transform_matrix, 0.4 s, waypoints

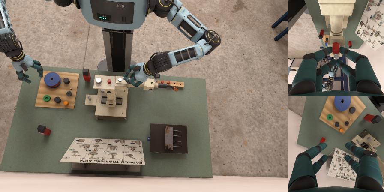R 391 -379 352, 21 15 -97, -57 82 0, 45, tips 19 -31 131, 19 30 131, -19 30 131, -19 -30 131. L 403 100 447, 0 -57 -82, 100 1 -1, 11, tips 18 13 130, 19 -14 130, -19 -6 130, -19 5 130. Base. Camera 797 96 1325, -33 9 -94, -5 99 11
right matrix: -0.791 -0.575 0.211 0.391 -0.555 0.818 0.148 -0.379 -0.258 0.000 -0.966 0.352; gripper: 0.045; thumb: 0.019 -0.031 0.131; index: 0.019 0.030 0.131; middle: -0.019 0.030 0.131; ring: -0.019 -0.030 0.131
left matrix: -0.011 1.000 -0.005 0.403 0.821 0.006 -0.570 0.100 -0.570 -0.010 -0.821 0.447; gripper: 0.011; thumb: 0.018 0.013 0.130; index: 0.019 -0.014 0.130; middle: -0.019 -0.006 0.130; ring: -0.019 0.005 0.130
base: 0.000 0.000 0.000

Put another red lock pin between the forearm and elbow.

right thumb: 0.019 -0.030 0.131; index: 0.019 0.031 0.131; middle: -0.019 0.031 0.131; ring: -0.019 -0.031 0.131
left matrix: -0.011 1.000 -0.004 0.403 0.822 0.007 -0.570 0.099 -0.570 -0.009 -0.822 0.442; gripper: 0.014; thumb: 0.018 0.016 0.130; index: 0.019 -0.016 0.130; middle: -0.019 -0.008 0.130; ring: -0.019 0.007 0.130
